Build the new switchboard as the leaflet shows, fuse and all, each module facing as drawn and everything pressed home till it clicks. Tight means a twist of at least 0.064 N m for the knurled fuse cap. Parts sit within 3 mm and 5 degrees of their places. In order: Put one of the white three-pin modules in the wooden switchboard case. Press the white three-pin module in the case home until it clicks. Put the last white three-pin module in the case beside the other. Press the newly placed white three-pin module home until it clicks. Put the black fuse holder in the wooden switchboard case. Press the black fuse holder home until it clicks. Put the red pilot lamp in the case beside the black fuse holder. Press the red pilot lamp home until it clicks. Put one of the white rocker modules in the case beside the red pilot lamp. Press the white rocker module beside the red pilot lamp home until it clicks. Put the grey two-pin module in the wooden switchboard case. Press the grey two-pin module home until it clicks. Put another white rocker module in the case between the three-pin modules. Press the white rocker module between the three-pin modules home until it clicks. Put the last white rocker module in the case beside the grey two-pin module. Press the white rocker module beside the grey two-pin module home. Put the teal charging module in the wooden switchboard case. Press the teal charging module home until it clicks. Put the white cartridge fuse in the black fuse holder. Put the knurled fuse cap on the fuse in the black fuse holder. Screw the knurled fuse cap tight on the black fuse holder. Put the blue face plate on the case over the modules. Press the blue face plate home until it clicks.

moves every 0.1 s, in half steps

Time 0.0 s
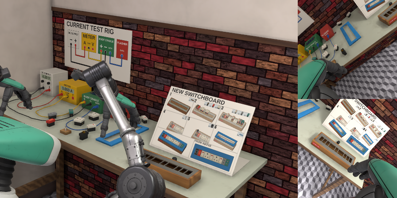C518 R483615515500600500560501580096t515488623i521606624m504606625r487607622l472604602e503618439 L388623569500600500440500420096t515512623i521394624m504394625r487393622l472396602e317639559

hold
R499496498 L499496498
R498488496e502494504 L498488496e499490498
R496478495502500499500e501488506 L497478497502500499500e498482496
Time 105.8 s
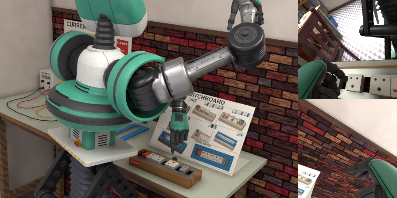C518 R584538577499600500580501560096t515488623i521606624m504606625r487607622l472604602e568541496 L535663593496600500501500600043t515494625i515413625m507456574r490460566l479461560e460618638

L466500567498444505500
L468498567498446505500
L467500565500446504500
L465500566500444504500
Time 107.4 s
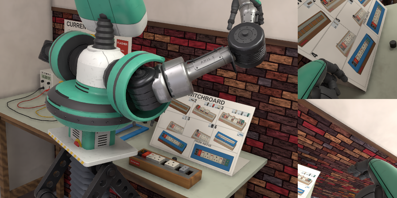C518 R584538577499600500580501560096t515488623i521606624m504606625r487607622l472604602e568541496 L504663652503599483401501485044t515494625i515413625m507456574r490460566l479461560e401585646

L467500565496444500500
L468500567496444500500
L470500568497444499500
L475500568497444499500
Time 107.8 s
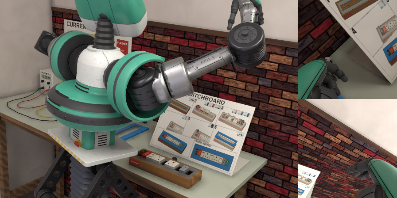C518 R584538577499600500580501560096t515488623i521606624m504606625r487607622l472604602e568541496 L497663666511598483416500446044t515494625i515413625m507456574r490460566l479461560e398576645

L482498569496442497500
L488498572498442496500
L493500574498442496500
L500500573498442496500
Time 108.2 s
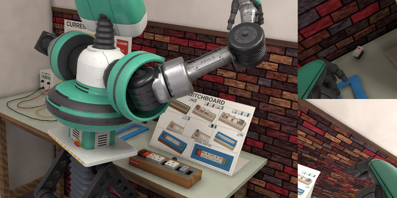C518 R584538577500600500580501560096t515488623i521606624m504606625r487607622l472604602e568541496 L494663682520597487445500416044t515494625i515413625m507456574r490460566l479461560e398576645

L509498573498444496500
L517498576499444498500
L522500578499442498500
L527500580500442496500
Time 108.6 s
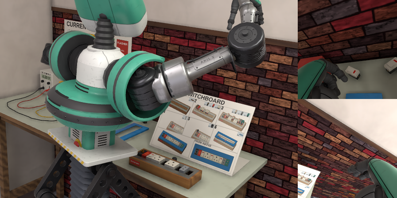C518 R584538577500600500580501560096t515488623i521606624m504606625r487607622l472604602e568541496 L498663699526597496484500401044t515493625i515413625m507456574r490460566l479461560e403588647

L532500580500442496500e563574507
L534500579500444496500
L535502577501446497500
L529520566501450497500
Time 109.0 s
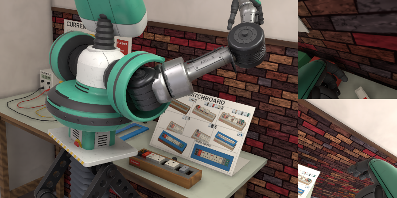C518 R584538577500600500580500560096t515488623i521606624m504606625r487607622l472604602e568541496 L504664716528596507524500403043t515493625i515413625m507456574r490460566l479461560e418603648

L524536550501460497500
L515542526502478499500
L508536507
L502520499
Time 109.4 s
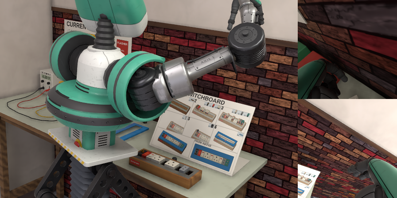C518 R584538577500600500580501560096t515488623i521606624m504606625r487607622l472604602e568541496 L506672722527596511537500407043t515493625i515413625m507456574r490460566l479461560e431610647

L499506498
hold
L501500497
L501504497t500497500i500504500
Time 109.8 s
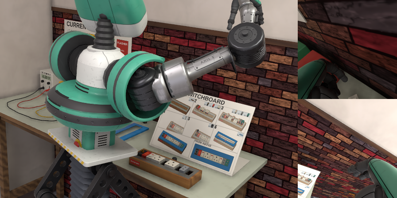C518 R584538577499600500580501560096t515488623i521606624m504606625r487607622l472604602e568541496 L506672722527596511537500407043t515493625i515413625m507456574r490460566l479461560e431610647

L502520495t500496500i500505500
L502536490t500496500i500505500
L502540490t500497500i500505500
L499536494499502498500t500497500i500505500
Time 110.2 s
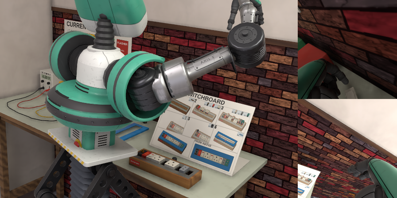C518 R584538577499600500580501560096t515488623i521606624m504606625r487607622l472604602e568541496 L507679720527596511537500407036t515489625i515420625m507456574r490460566l479461560e432613646

L501526497t500497500i500505500
L500518500500500500500t500497500i500505500
Lt500497500i500505500
Lt500496500i500505500
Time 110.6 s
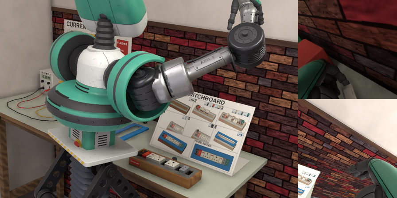C518 R584538577499600500580501560096t515488623i521606624m504606625r487607622l472604602e568541496 L507682720528596511537500407029t515485625i515426625m507456574r490460566l479461560e433614645

Lt500496500i500505500
Lt500495500i500505500
Lt500496499
Lt501488498i502511497m500500498r500500498l500500498
Lt501482496i502518495m500500497r500500497
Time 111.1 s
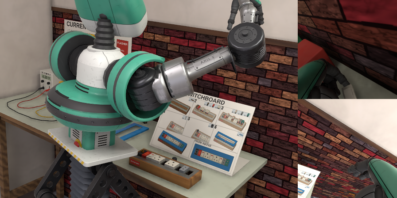C518 R584538577499600500580501560096t515488623i521606624m504606625r487607622l472604602e568541496 L507682720528596511537500407026t515483625i515428626m507457574r490460566l479461560e433614645

Lt501482496i502518495m500500497r500500497l501500497
L499492498t501480496i502519495m500500497r500500497
L499468498m500500497r500500497l501499498
L499438498m500500497r500500497l500500498
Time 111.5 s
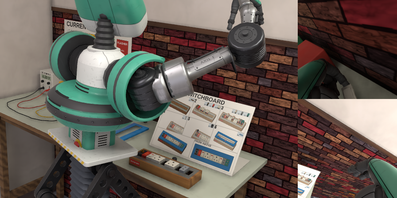C518 R584538577499600500580501560096t515488623i521606624m504606625r487607622l472604602e568541496 L507680720528596511537500407024t515482624i515429625m507456569r490460561l479460556e432613646

L501412497500502500500m500500497r500500497l500500498e476464518
L498404492500508500500
L495416471500526500500m500500497r500499497l500499498
L494440450498544501500
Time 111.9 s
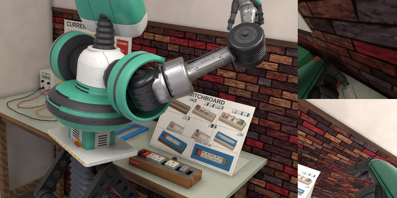C518 R584538577499600500580501560096t515488623i521606624m504606625r487607622l472604602e568541496 L506661717528595509529501404024t515482624i515429625m507456566r490460558l479460554e424605649

L493468439498554501500
L491490435498556501500m500499498r500499499l500499498
L493500435498558501500
L493500435500558500500
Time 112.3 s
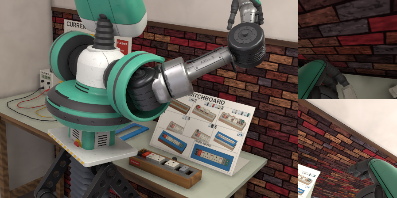C518 R584538577499600500580501560096t515488623i521606624m504606625r487607622l472604602e568541496 L505657703529596497489500401025t515482624i515429625m507455563r490458557l478459551e410596648

L493500435499558498500r499499499
L493500435497558499500
L493500435497558499500
L493500435498558501500
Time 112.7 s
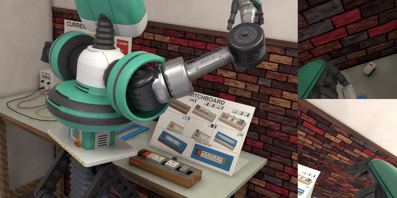C518 R584538577499600500580501560096t515488623i521606624m504606625r487607622l472604602e568541496 L504657691526596487454500411025t515482624i515429625m507455563r490458556l478458551e402585647

L493500435500558500500
L493500435499558498500
L493500435497558499500
L493500435497558499500
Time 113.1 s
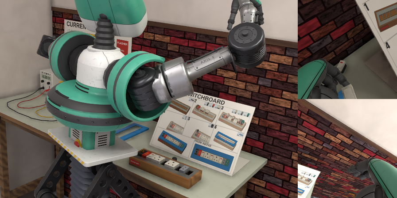C518 R584538577499600500580501560096t515488623i521606624m504606625r487607622l472604602e568541496 L502657674516596476418500442025t515482624i515429625m507455563r490458556l478458551e399580646

L497500435499558498500
L497500435500558500500
L499500434498558501500
L504498434497558499500
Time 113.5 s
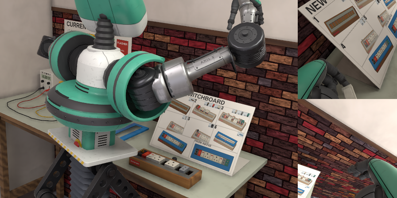C518 R584538577500600500580501560096t515488623i521606624m504606625r487607622l472604602e568541496 L501658660505596472402499481025t515482624i515429625m507455563r490458556l478458551e400581646

L507498437499558498500
L509500436500556500500
L511500435498556501500
L514500436498556501500e541548507
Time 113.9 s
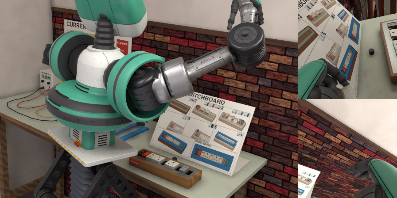C518 R584538577500600500580501560096t515488623i521606624m504606625r487607622l472604602e568541496 L503657648495596472402500518025t515482624i515429625m507455563r490458556l478458551e405590647

L516500437500556500500
L519500438500556500500
L522500436498556501500
L525500437498556501500
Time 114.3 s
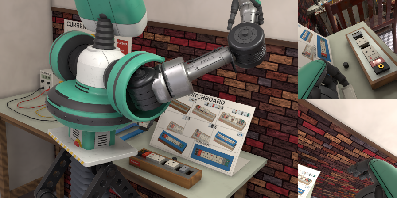C518 R584538577500600500580501560096t515488623i521606624m504606625r487607622l472604602e568541496 L507658633482596477421500561025t515482624i515429625m507455563r490458556l478458551e416601649

L525500437500556500500
L527498436500556500500
L527498436500556500500
L527500436500556500500
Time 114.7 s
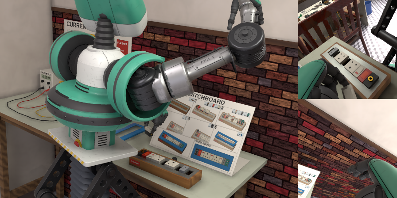C518 R584538577500600500580501560096t515488623i521606624m504606625r487607622l472604602e568541496 L513657619474596486453500588025t515482624i515429625m507455563r490458556l478458551e433610648

L525500437500556500500
L524500435500556500500
L524498435500556500500e586508476
L524498435500556500500e586504472
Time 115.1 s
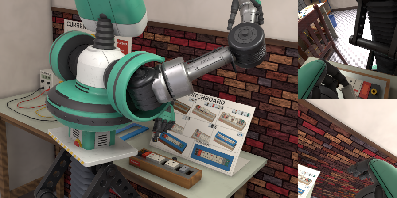C518 R584538577500600500580501560096t515488623i521606624m504606625r487607622l472604602e568541496 L518658606471596498494500600025t515482624i515429625m507455563r490458556l478458551e452614643

L526498434500556500500e586500467
L526500434500556500500e587486469
L524500435500556500500e587470469
L522504436498552501500e585460468
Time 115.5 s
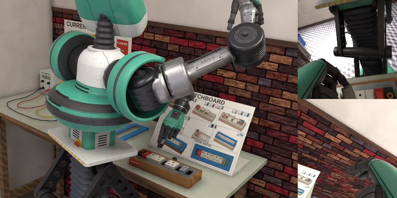C518 R584538577499600500580501560096t515488623i521606624m504606625r487607622l472604602e568541496 L524658592472595511535500594025t515482624i515429625m507455563r490458556l478458551e471611637

L518524445500546500500e571472464
L514542460499536498500e550494461
L507544479499520498500
L503534492
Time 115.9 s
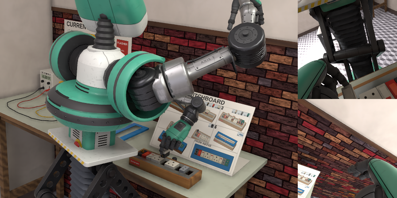C518 R584538577499600500580501560096t515488623i521606624m504606625r487607622l472604602e568541496 L528665584476595518559500581025t515482624i515429625m507455563r490458556l478458551e483608630

L499520498500500500500
hold
L500500500
hold
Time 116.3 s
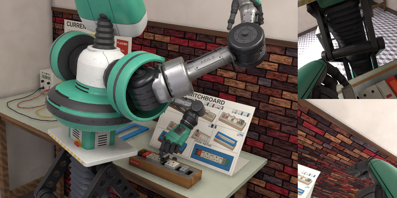C518 R584538577499600500580501560096t515488623i521606624m504606625r487607622l472604602e568541496 L528667584476595518559500581025t515482624i515429625m507455563r490458556l478458551e483609629

hold
L500500504
L501502506
L503504505
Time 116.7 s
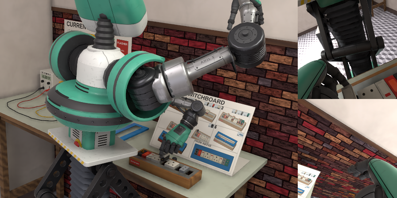C518 R584538577499600500580501560096t515488623i521606624m504606625r487607622l472604602e568541496 L528668584476595518559500581025t515482624i515429625m507455563r490458556l478458551e483609629

L503504505
L502506504
L498508501
L499510498
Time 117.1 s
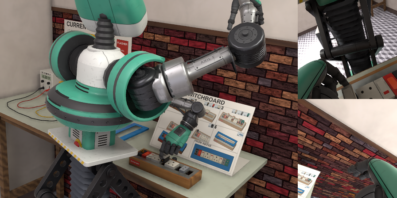C518 R584538577499600500580501560096t515488623i521606624m504606625r487607622l472604602e568541496 L528669585476595518559500581025t515482624i515429625m507455563r490458556l478458551e483610629

L500510500
L500510500
L500510500
L500510500
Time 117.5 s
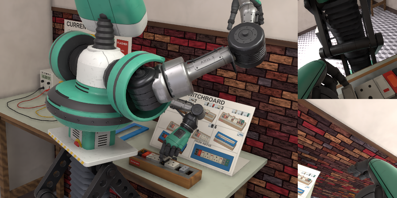C518 R584538577499600500580501560096t515488623i521606624m504606625r487607622l472604602e568541496 L528672585476595518559500581025t515482624i515429625m507455563r490458556l478458551e483611628

L498510501
L498510501
L498512501
L498514501
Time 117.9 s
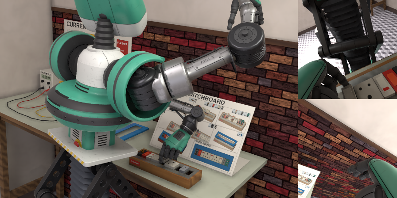C518 R584538577500600500580501560096t515488623i521606624m504606625r487607622l472604602e568541496 L528674585476595518559500581025t515482624i515429625m507455563r490458556l478458551e483611627

L500510500
L500510500
L500508500
L500504500t500481496r500499500
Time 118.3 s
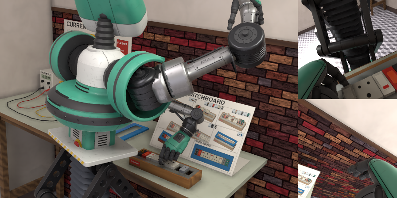C518 R584538577499600500580501560096t515488623i521606624m504606625r487607622l472604602e568541496 L528676585476595518559500581025t515482624i515429625m507455563r490458556l478458551e483612627

hold
hold
Lt500482497
L500504500t500491499i502509498
Lt500501500i500500501
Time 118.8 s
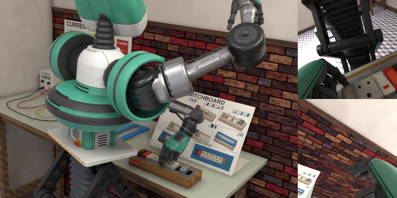C518 R584538577500600500580501560096t515488623i521606624m504606625r487607622l472604602e568541496 L528676585476595518559499581025t516483624i515429625m507455563r490457556l478458551e483612627

L500500500i500499500
L501496502t500502500i500499500
L501488502t500502500i500498500
L500480500t500503500i500497500
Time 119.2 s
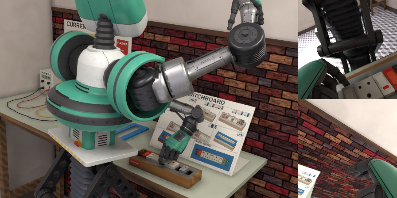C518 R584538577499600500580501560096t515488623i521606624m504606625r487607622l472604602e568541496 L528675585476595518559500581029t515485624i515427625m507455563r490457556l478458551e483612627

L497480499t500504500i500493500m500501505r500500503l500500502
L498484501t500502500m500501506r500502506l500501503
L500490500t500499500m500500506r500501504l501502506
Lt500499500m500500506r500502505l501501504
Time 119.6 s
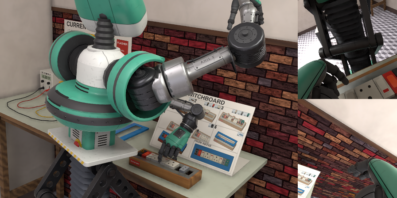C518 R584538577500600500580501560096t515488623i521606624m504606625r487607622l472604602e568541496 L528671585476595518559500581034t515488624i515420625m507456569r490458561l478460555e483611628

Lm500500505r500501504l500500503
Lr500502503l500500502
Lt500497500i500503500m499500502r500500503l501501503
L500500500t500491500i500509500l501501502
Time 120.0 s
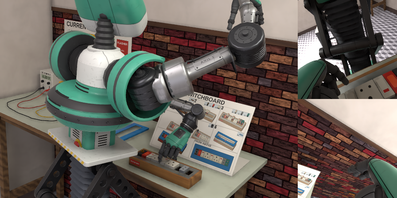C518 R584538577499600500580501560096t515488623i521606624m504606625r487607622l472604602e568541496 L528671585476595518559500581031t515486624i515421625m506456574r490460566l479461559e483611628

L503500501t500488500i500512500m500500501
Lt500489500i500510500
L503500501t500497499i500505499m500500499r500500499
Lt500501500i500502500m499500500r500500499
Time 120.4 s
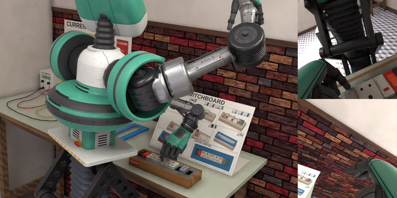C518 R584538577499600500580501560096t515488623i521606624m504606625r487607622l472604602e568541496 L529671585476595518559500581015t515475624i515433625m506457574r490460566l479461560e483611628

L501500502t500501500m500500501
L501504502t500494499i501507499m500500499l500500499
L500508500t500499500i500501500m501500500l501500500
L500510500t500499500i500502499l501500500
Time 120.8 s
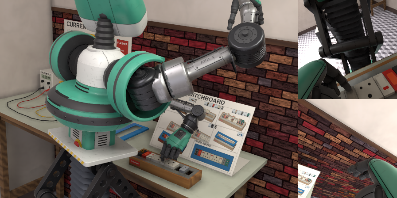C518 R584538577499600500580501560096t515488623i521606624m504606625r487607622l472604602e568541496 L529673586476595518559500581012t515473624i516435625m507457574r490460566l479461559e483611627

L500510500t500493499i500507498m500500499r500500499l500500499
L500512500t500501500i499500500m499500500r500500501l500500501
L500516500500500500500t500495499i500506499m499500499r500500499l500500499
L501520502t501488497i502511497m500500497r500500497l500500498
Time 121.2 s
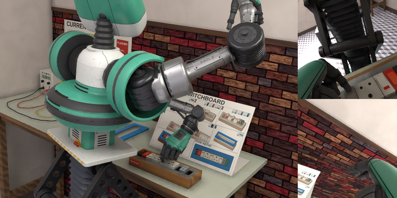C518 R583537577500600500580500560096t515488623i521606624m504606625r487607622l472604602e568541496 L529673585476595517559500581012t516474624i516437624m506457573r490460566l479461559e484611627

L501522502t501485496i502513496l501500497
L501500502m500500497r500500497
Li501511497m500500497r500500497l501499498
L501500502500500500500m500500497l500500498
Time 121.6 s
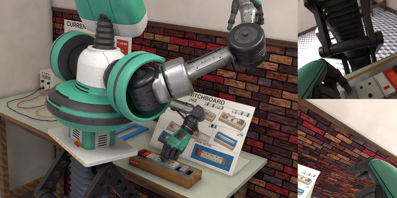C518 R584538577499600500580501560096t515488623i521606624m504606625r487607622l472604602e568541496 L529673585475595517559501581011t516473624i516438624m506456569r490460561l479460555e483612627

Lm500500497r500500497l500500498
Lm500500497l500500498
Lm500500497r500499497l500499498
L500488504t500488497i501509497m500500499r500499499l500500499
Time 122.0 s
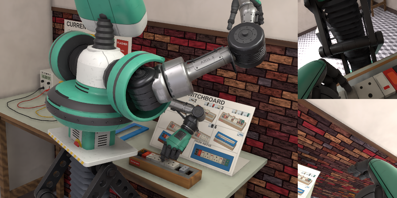C518 R584538577500600500580501560096t515488623i521606624m504606625r487607622l472604602e568541496 L529673585476595517559501581011t516473624i516438624m506456565r490459558l479460553e483612627

L497462508499498498500t499500499i499497500m500500502r500500502l501500502
L493446528497488495500t500516501i499481501m500500508r500501506l500501504
L483456561495470489500t499527502i498470502m500500507r500500505
L476472589493456486500i499479501r500500503
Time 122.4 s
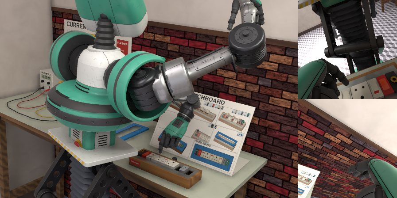C518 R584538577499600500580501560096t515488623i521606624m504606625r487607622l472604602e568541496 L527665592478597513550500587029t515484624i515422625m506457571r490460563l478461556e476609635

L472488602492450484500t500510500i500491500m500500503r500500502l500500502
L472496604493448481500r500500502e386484564
L472500604495448480500
L473498602497450479500r500500501l501500502
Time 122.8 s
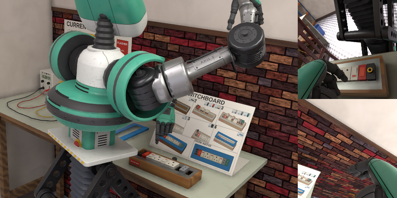C518 R584538577499600500580501560096t515488623i521606624m504606625r487607622l472604602e568541496 L521663616491600501509500600044t515494624i515413625m506457574r490460565l478461558e452606648

L473500600499450480500
L473498600501448479500
L471500601503448479500
L473500600504450480500
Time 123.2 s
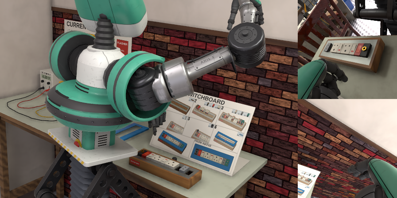C518 R584538577499600500580501560096t515488623i521606624m504606625r487607622l472604602e568541496 L515663638506600502471500596044t515494624i515413625m506457574r490460566l479461560e429601651

L474500599507450481500
L474500599509448482500
L474500599511448481500
L482500597514448482500
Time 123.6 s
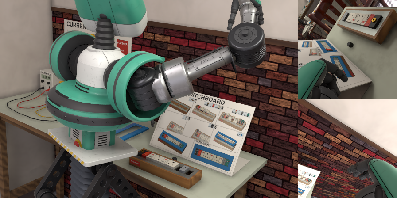C518 R584538577499600500580501560096t515488623i521606624m504606625r487607622l472604602e568541496 L510663657516598512441500580044t515494624i515413625m506457574r490460566l479461560e413594650

L493500597515448484500
L509500593515450486500e487480500
L527500593516450488500
L545500589517450490500
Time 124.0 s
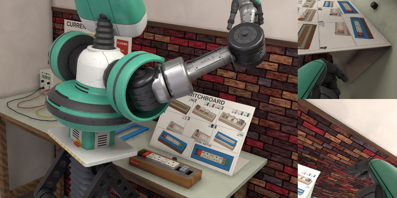C518 R584538577500600500580501560096t515488623i521606624m504606625r487607622l472604602e568541496 L511663679518594529415500552044t515494624i515413625m506457574r490460566l479461560e410590650

L560504580518454491500
L573502574519456493500
L579500571517458494500
L575508564516462497500
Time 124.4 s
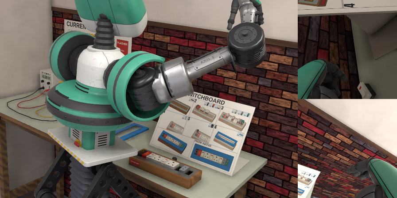C518 R584538577500600500580500560096t515488623i521606624m504606625r487607622l472604602e568541496 L524664696510589545402500522044t515494624i515413625m506457574r490460566l479461560e421597651

L565526551514468498500
L546538536513478498500
L524540517
L508530503
